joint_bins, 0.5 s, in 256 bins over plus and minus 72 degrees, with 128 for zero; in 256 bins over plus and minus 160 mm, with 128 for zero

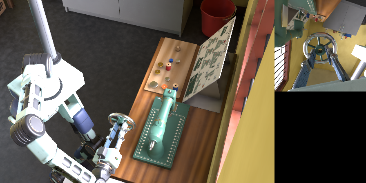R joints 47 75 37 90 25 90 10, 406 74 182, -39 92 0, -80 -34 -49, 35. Torso joints 359. Base. Camera 1027 -497 1547, -40 45 -80, 76 65 -2

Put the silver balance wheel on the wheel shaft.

128 128 128 128 128 128 128 40 128 145 86 128
